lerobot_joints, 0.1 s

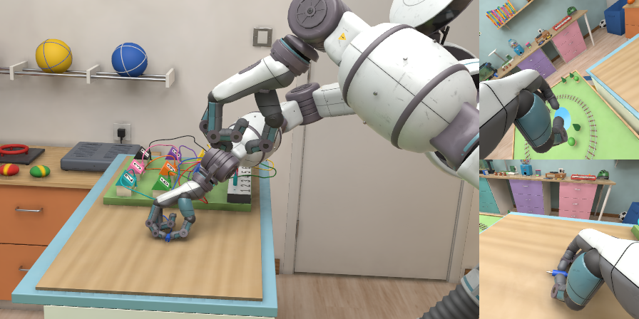R joints 97 49 -91 109 37 -41 91, 740 -64 8, 1 49 -87, 100 -2 -1, 0, tips 25 43 133, 27 70 135, 9 55 81. L joints -3 84 65 128 86 -87 33, 523 457 406, 0 0 -100, -100 0 0, 7, tips 24 -38 133, 26 -78 135, 8 -54 93. Torso joints 411. Base. Camera 446 1441 688, 7 -96 -28, -99 -9 5
{"right_j1.pos": 96.6, "right_j2.pos": 49.1, "right_j3.pos": -91.2, "right_j4.pos": 108.6, "right_j5.pos": 36.8, "right_j6.pos": -41.2, "right_j7.pos": 91.1, "right_grip.pos": 0, "right_thumb_x.pos": 25.0, "right_thumb_y.pos": 43.0, "right_thumb_z.pos": 132.8, "right_index_x.pos": 27.2, "right_index_y.pos": 70.2, "right_index_z.pos": 135.3, "right_middle_x.pos": 9.0, "right_middle_y.pos": 55.2, "right_middle_z.pos": 81.2, "left_j1.pos": -3.2, "left_j2.pos": 84.5, "left_j3.pos": 64.8, "left_j4.pos": 128.2, "left_j5.pos": 85.6, "left_j6.pos": -87.1, "left_j7.pos": 33.2, "left_grip.pos": 6, "left_thumb_x.pos": 24.0, "left_thumb_y.pos": -38.5, "left_thumb_z.pos": 133.0, "left_index_x.pos": 26.2, "left_index_y.pos": -78.1, "left_index_z.pos": 135.3, "left_middle_x.pos": 8.3, "left_middle_y.pos": -54.3, "left_middle_z.pos": 92.6, "t1.pos": 410.7, "forward.pos": 0.0, "left.pos": 0.0, "turn_left.pos": 0.0}

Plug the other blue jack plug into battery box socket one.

{"right_j1.pos": 96.6, "right_j2.pos": 49.1, "right_j3.pos": -91.2, "right_j4.pos": 108.6, "right_j5.pos": 36.9, "right_j6.pos": -41.2, "right_j7.pos": 91.0, "right_grip.pos": 0, "right_thumb_x.pos": 24.9, "right_thumb_y.pos": 46.5, "right_thumb_z.pos": 131.6, "right_index_x.pos": 28.0, "right_index_y.pos": 66.2, "right_index_z.pos": 133.5, "right_middle_x.pos": 9.0, "right_middle_y.pos": 55.3, "right_middle_z.pos": 81.2, "left_j1.pos": -3.2, "left_j2.pos": 84.5, "left_j3.pos": 64.8, "left_j4.pos": 128.2, "left_j5.pos": 85.6, "left_j6.pos": -87.1, "left_j7.pos": 33.2, "left_grip.pos": 6, "left_thumb_x.pos": 23.7, "left_thumb_y.pos": -38.5, "left_thumb_z.pos": 133.4, "left_index_x.pos": 25.9, "left_index_y.pos": -78.2, "left_index_z.pos": 135.4, "left_middle_x.pos": 8.5, "left_middle_y.pos": -54.3, "left_middle_z.pos": 92.3, "t1.pos": 410.7, "forward.pos": 0.0, "left.pos": 0.0, "turn_left.pos": 0.0}
